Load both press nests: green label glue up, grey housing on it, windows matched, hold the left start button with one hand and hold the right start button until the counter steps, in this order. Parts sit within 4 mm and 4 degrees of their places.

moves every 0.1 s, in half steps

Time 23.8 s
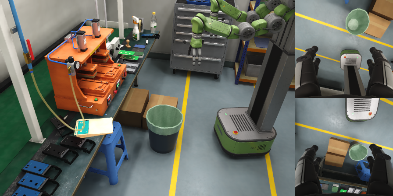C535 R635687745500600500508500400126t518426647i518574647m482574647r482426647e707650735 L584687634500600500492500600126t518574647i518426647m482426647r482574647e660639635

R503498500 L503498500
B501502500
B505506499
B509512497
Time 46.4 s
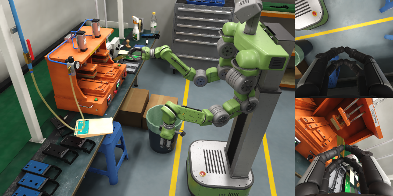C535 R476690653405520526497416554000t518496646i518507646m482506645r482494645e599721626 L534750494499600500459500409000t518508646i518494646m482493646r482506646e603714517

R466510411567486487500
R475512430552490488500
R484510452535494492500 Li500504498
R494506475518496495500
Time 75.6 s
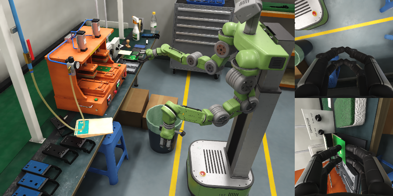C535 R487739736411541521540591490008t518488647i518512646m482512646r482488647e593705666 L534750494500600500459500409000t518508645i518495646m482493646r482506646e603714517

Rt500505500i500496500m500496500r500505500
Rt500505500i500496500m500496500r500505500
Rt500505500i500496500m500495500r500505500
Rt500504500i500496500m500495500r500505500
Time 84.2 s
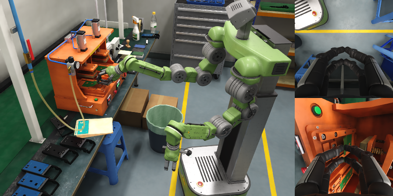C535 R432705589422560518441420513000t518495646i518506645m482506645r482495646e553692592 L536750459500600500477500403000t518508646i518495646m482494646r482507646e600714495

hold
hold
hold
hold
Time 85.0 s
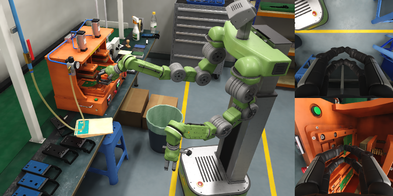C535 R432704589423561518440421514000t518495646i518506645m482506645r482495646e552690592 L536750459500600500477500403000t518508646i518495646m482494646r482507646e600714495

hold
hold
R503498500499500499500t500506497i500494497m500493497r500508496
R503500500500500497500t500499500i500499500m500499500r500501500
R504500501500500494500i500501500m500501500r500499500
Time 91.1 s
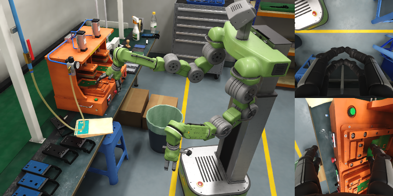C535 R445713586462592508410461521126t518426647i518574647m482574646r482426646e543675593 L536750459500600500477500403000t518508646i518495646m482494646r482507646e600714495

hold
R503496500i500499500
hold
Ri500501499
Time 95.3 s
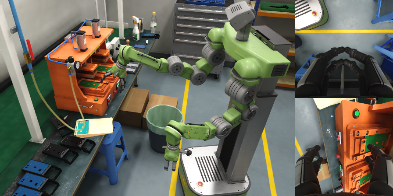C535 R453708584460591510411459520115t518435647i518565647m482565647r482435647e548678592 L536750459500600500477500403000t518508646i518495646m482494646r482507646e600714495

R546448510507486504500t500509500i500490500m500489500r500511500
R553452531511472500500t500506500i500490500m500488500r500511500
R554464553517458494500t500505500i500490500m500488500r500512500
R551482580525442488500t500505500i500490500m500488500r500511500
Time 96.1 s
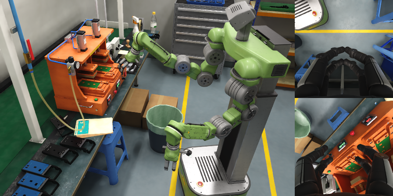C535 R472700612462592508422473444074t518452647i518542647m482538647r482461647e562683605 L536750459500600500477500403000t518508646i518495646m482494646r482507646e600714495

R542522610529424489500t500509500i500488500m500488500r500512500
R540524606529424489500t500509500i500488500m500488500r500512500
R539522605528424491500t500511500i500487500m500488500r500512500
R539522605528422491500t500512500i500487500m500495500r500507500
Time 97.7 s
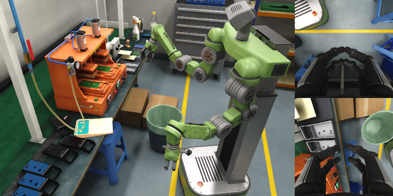C535 R504720695465594504589534468020t518482646i518517647m482518646r482482646e570701644 L536750459500600500477500403000t518508646i518495646m482494646r482507646e600714495

hold
hold
Lt500498499
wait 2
R500498497
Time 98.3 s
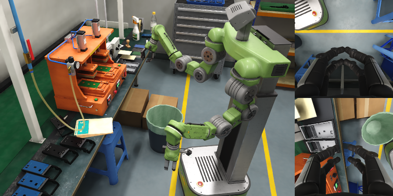C535 R504720695465594505589534469020t518482646i518517647m482518646r482482646e570702644 L536750459500600500477500403000t518508646i518495646m482494646r482507646e600714495

hold
hold
hold
B503499500
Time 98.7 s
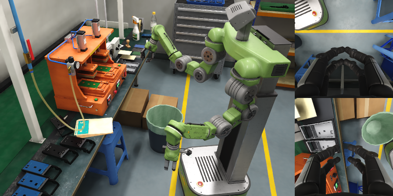C535 R504720695465594505589534469020t518482646i518517647m482518646r482482646e570702644 L536750459499600500477500403000t518508646i518495646m482494646r482507646e600714495

B511498500
Li500503499r500496499 B523495500
B535493501
R493504499 B544491501
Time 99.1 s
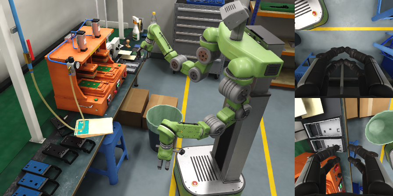C535 R492719696465593505589535469020t518482646i518517647m482518646r482482646e561702645 L525750460499600500477500403000t518508646i518495646m482494646r482507646e591714495

Lr500496498 B550490500
B552489500
B552489501
B548490501
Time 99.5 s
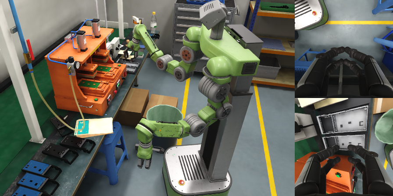C535 R468720697465594504589534469020t518482646i518517647m482518646r482482646e538702646 L501750462500600500477500403000t518508646i518495646m482494646r482506646e568714497

B542491500
B534493500
B523495501
B511498500
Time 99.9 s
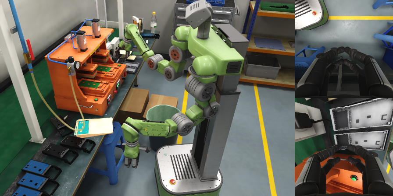C535 R454720698466594504589534469020t518482646i518517647m482518646r482482646e522702648 L488751463500600500477500403000t518508646i518495646m482494646r482506646e552714499

hold
hold
hold
hold
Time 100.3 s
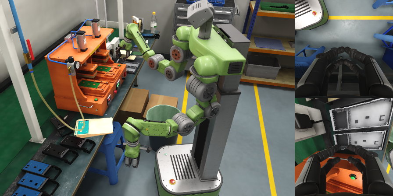C535 R456720698465594504589535469020t518482646i518517647m482518646r482482646e522702648 L489750463499600500477500403000t518508646i518495646m482494646r482506646e552714499

hold
Li500504498
hold
Lt500497499m500503498
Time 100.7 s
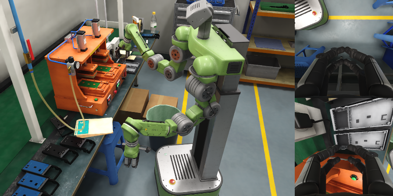C535 R455720698465594504589534469020t518482646i518517647m482518646r482482646e522702648 L488750463500600500477500403000t518508646i518495646m482493646r482506646e552714499

Lr500497498
hold
R493504502501498496500 Li500504499r500497499
R480512506503494491500 Lm500503499
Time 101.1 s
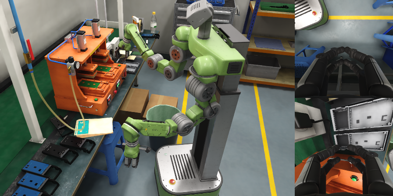C535 R454721699467594505590533471020t518482646i518517647m482518646r482482646e521701648 L488750463499600500477500403000t518508646i518495646m482493646r482507646e552714499

R466520512502492486500 Lt500498499
R454528517504490481500
R455528513502492483500
R463522507501494487500
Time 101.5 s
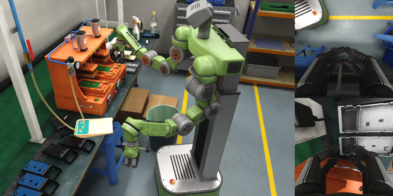C535 R445727702480598503595521477020t518482646i518517647m482518646r482482646e511697652 L488750463500600500477500403000t518508646i518496646m482493646r482506646e552714499

R480510503503496494500
R494500500 Li500503498
hold
Lm500504499
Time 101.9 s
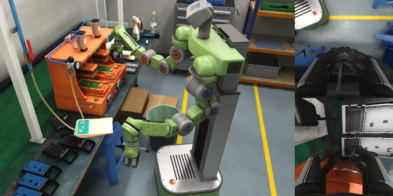C535 R443728702481598504596520478020t518482646i518517647m482518646r482482646e508696653 L488750463499600500477500403000t518508646i518495646m482493646r482506646e552714499

hold
hold
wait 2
R500506500
R497514500501502499500
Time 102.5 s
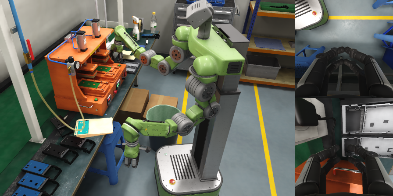C535 R443728703481598504596520478020t518482646i518517647m482518646r482482646e508696653 L488750463500600500477500403000t518508646i518495646m482494646r482507646e552714499

R496524502
R494530500500500500500
R496532502
R496528502500500500500
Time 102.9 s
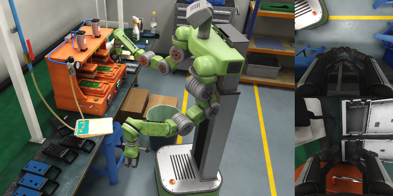C535 R441736703482598504596519478020t518482646i518517647m482518646r482482646e508699652 L488750463500600500477500403000t518508646i518495646m482494646r482507646e552714499

R497518500
R500510497
hold
hold
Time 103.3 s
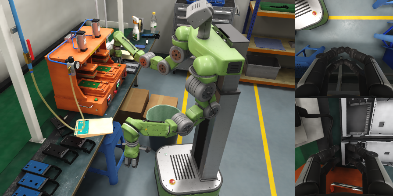C535 R440739703482598504596519477020t518482646i518517647m482518646r482482646e507700652 L488750463500600500477500403000t518508646i518495646m482494646r482507646e552714499

R503498500
hold
Rt500503500i500497500m500498500r500502500
Rt500505500i500495500m500496500r500505500
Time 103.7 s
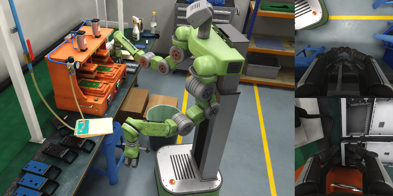C535 R441739703482598504596519477019t518482646i518517647m482518646r482483646e508700652 L488750463500600500477500403000t518508646i518495646m482494646r482507646e552714499

Ri500495500m500495500
Rt500505500i500495500m500495500r500505500
Rt500505500i500495500m500495500r500505500
Rt500505500i500495500m500495500r500505500
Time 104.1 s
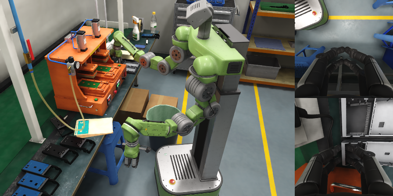C535 R441739703482598504596519477008t518488647i518512647m482513646r482488647e508700652 L488750463500600500477500403000t518508646i518495646m482494646r482507646e552714499

Rt500500499i500499500m500495500r500505500
Rt500505498i500492497m500493497r500507497
Rt500515492i500478488m500480489r500521489
Rt500524487i500467479m500469480r500532479
Rt500525485i500465477m500467478r500534477
Rt500524486i500467478m500468479
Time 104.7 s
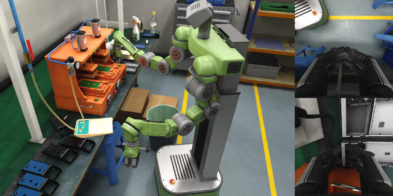C535 R441739703482598504596519477002t518491646i518509646m482509645r482491646e508700652 L488750463500600500477500403000t518508646i518495646m482494646r482507646e552714499

Ri500467479m500468480
Rr500533479
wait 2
R501492499 L501494499
R501482499e500486500 L501484499e499486499
R501472499e500474500 L501474499e500474500
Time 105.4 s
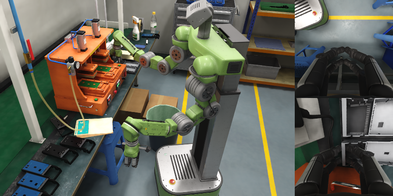C535 R441737703482598504596518478001t518491646i518509646m482509645r482491646e507699652 L488749463500600500477500403000t518508646i518495646m482494646r482507646e552713498

R501464499e500466500 L501466499e500466500
R503456497e500460500 L503458500e499460499
R503446497e497454500 L503450500e499452499
R501446499e497452500 L501448499e499450499
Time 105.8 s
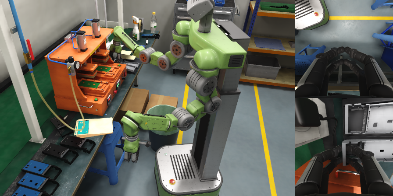C535 R441728703482598504596519477001t518492645i518509646m482509646r482492645e507690652 L488739463499600500477500403000t518508646i518495646m482494646r482507646e552703499

R501450499e499452501 L503452497e499454499
R504454498e500454500 L503456497e499456499
R503452500e499454501 L501456499e499456499
R501456499e497456500 L501458499e499458499
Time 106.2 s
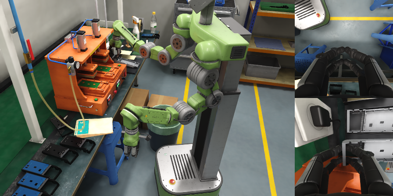C535 R441718703482598504596519477001t518492645i518509646m482509646r482492645e507680652 L488729463500600500477500403000t518508646i518495646m482494646r482507646e552693498

R501456499e499458499 L503458500e499460499
R503458497e499460499 L503462500e500462500
R503456497e497458500 L501460499e499460499
R503456497e497458500 L501458499e499458499
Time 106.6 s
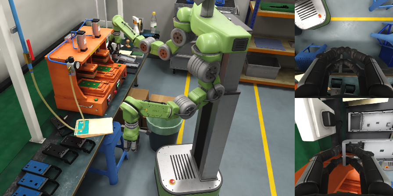C535 R441709703482598504596519477001t518492645i518509646m482509646r482492645e507671652 L488720463500600500477500403000t518508646i518495646m482494646r482507646e552684498

R501458499e497458500 L501460499e499460499
R503458500e499458501 L503460500e499460499
R503456500t500522488i500466478m500467479e499458501 L503458497e499460499
R501456499e497460500 L503460497e499460499
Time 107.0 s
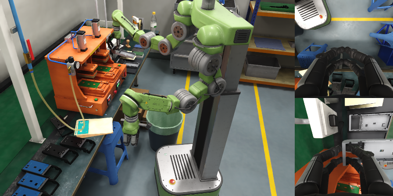C535 R440700703482598504596519478001t518492645i518509646m482509646r482492645e507662652 L488711463500600500477500403000t518508646i518495646m482494646r482507646e552675498

R503460497e499462499 L501462499e499462499
R503458497e499460499 L503460500t500497499e499462499
R503458497e497460500 L501460499e499460499
R501458499e497460500 L503462497e499462499
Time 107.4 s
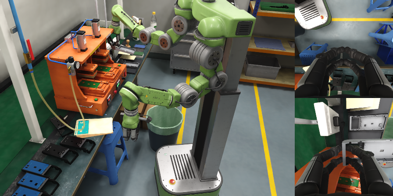C535 R440691703482598504596519477001t518492645i518509646m482509646r482492645e507654652 L488702463500600500477500403000t518508646i518495646m482494646r482507646e552667498

R501462499e497462500 L503464497e499464499
R504464498e500464500 L503466500e500466500
R504470498e500468500 L503472500e500470500
R503478497e501474499 L503480497e500478500
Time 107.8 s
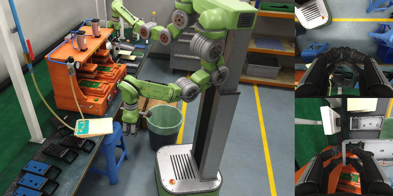C535 R440684703482598504596519478001t518492645i518509646m482509646r482492645e508646652 L488695463500600500477500403000t518508646i518495646m482494646r482507646e552659499

R503488497 L503490497t500498499
hold
Re499498501 Le499500499
hold
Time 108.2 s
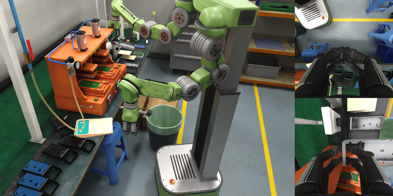C535 R440683703482598504596519477001t518492645i518509646m482509646r482492645e508644652 L488694463500600500477500403000t518508646i518495646m482494646r482507646e552658499

hold
R515500492499506499500
R529502484497514497500
R550506467496528493500
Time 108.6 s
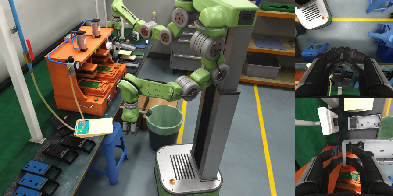C535 R443684702483598504594518472001t518492645i518509646m482509646r482492645e510646651 L488694463500600500477500403000t518508646i518495646m482494646r482507646e552658499

R566508450493542490500
R573510431488558492500
R572510417487572493500
R559508405489580495500
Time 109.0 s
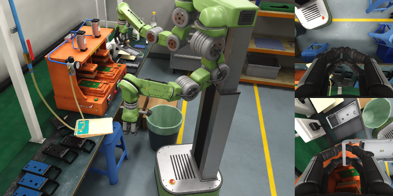C535 R458686688489599503575510435001t518492645i518509646m482509646r482492645e520651640 L488694463500600500477500403000t518508646i518495646m482494646r482507646e552658499

R543506395490584496500
R529504387490586499500
R520506379490584499500e546500433
R513508375490580499500
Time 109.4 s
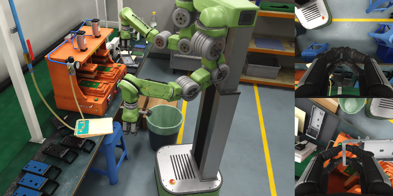C535 R465687664491600504522505403001t518492645i518509646m482509646r482492645e532652624 L488694463500600500477500403000t518508646i518495646m482494646r482507646e552658499

R509508374490578499500
R510510372490572499500
R510512372493568499500
R510514372491566497500
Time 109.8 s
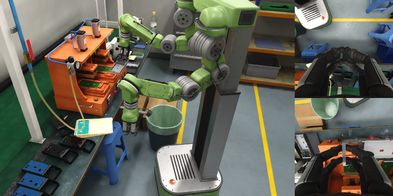C535 R467690637493600503467501405001t518492645i518509646m482509646r482492645e541654613 L488694463500600500477500403000t518508646i518495646m482494646r482507646e552658499

R512514371491564497500m500467478
R514516374493562496500
R516520375494564495500
R516520378494570495500
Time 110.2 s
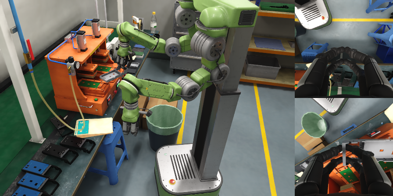C535 R470694609497600502427499431001t518492645i518509646m482509646r482492645e545655608 L488694463500600500477500403000t518508646i518495646m482494646r482507646e552658499

R516520383494574495500
R515520396494580497500
R513518410496582499500
R509512432496576499500
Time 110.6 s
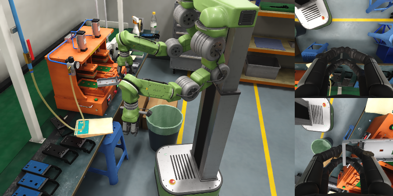C535 R472697589500600501403500476001t518492645i518509646m482509646r482492645e545655604 L488694463500600500477500403000t518508646i518495646m482494646r482507646e552658499

R506508453497566500500
R502506472499548501500t500521489i500465477m500466478r500532480
R501502484499530501500
R501500493499514501500
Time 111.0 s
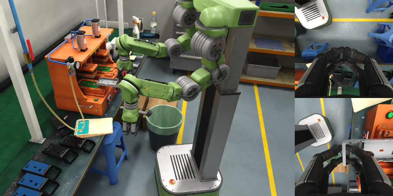C535 R473699579501600501402500519001t518492645i518509646m482509646r482492645e544655603 L488694463500600500477500403000t518508646i518495646m482494646r482507646e552658499

hold
hold
hold
hold
R502498504
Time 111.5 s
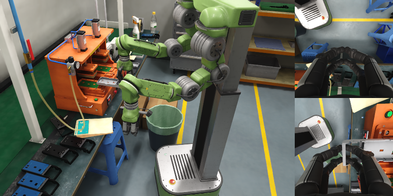C535 R473700579500600500403500523001t518492645i518509646m482509646r482492645e544655603 L488694463500600500477500403000t518508646i518495646m482494646r482507646e552658499

hold
Re494534497
R503500503
hold
hold
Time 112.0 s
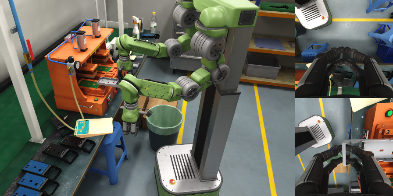C535 R473700579500600500403500523001t518492645i518509646m482509646r482492645e544655603 L488694463500600500477500403000t518508646i518495646m482494646r482507646e552658499

R489502503e487514496 Le500498500
R473506505500500503500
R452510510
R433510513499500501500
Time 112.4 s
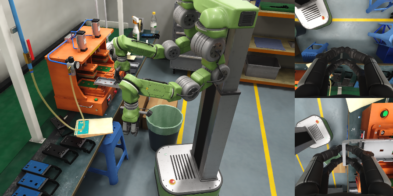C535 R469701580499600500403499523001t518492645i518509646m482509646r482492645e539657602 L488694463499600500477500403000t518508646i518495646m482494646r482507646e552657499

R417510518499500504500
R413508520
R419504520500500506500
R431502518
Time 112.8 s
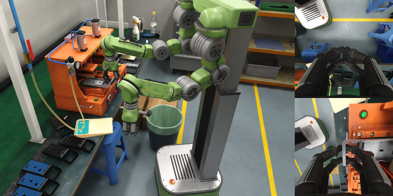C535 R451703584499600500403499523001t518492645i518509646m482509646r482492645e524656600 L488694463499600500477500403000t518508646i518495646m482494646r482507646e552657499

R452500513
R472498509
R487498505
R499498501500500503500
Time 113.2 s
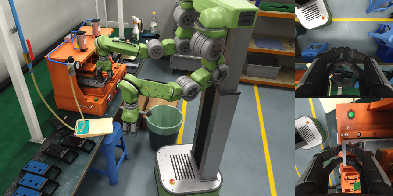C535 R441704586497600500403498523001t518492645i518509646m482509646r482492645e517655600 L488694463499600500477500403000t518508646i518495646m482494646r482507646e552657499

hold
hold
hold
R501500501
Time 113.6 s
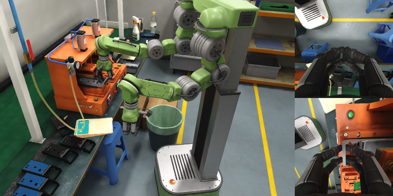C535 R441704586497600500403497523001t518492645i518509646m482509646r482492645e518656600 L488694463500600500477500403000t518508646i518495646m482494646r482507646e552657499

hold
R501498501
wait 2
R503500500
R503502500
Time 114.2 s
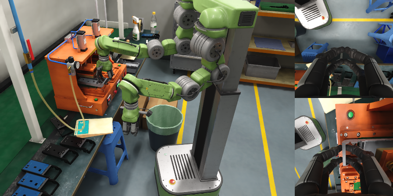C535 R441704586497600500403497523001t518492645i518509646m482509646r482492645e518656600 L488694463500600500477500403000t518508646i518495646m482494646r482507646e552657499

R503504500
R503506500m500466476
R503508500500502500500
R504508498
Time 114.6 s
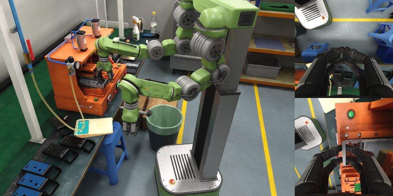C535 R441706586497600500403497524001t518492645i518509646m482509646r482492645e518656600 L488694463500600500477500403000t518508646i518495646m482494646r482507646e552657499

R503508500499500499500
R501506501498500496500
R501502501498500496500
R501500501
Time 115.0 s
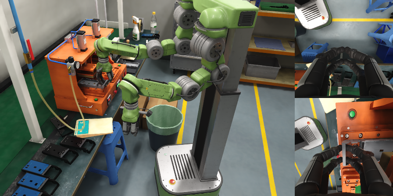C535 R441707586499600499403500524001t518492645i518509646m482509646r482492645e517656600 L488694463500600500477500403000t518508646i518495646m482494646r482507646e552657499

R501500501499500499500
hold
R501498501500500500500
hold
R503500500t500516493i500472484m500473484r500525487
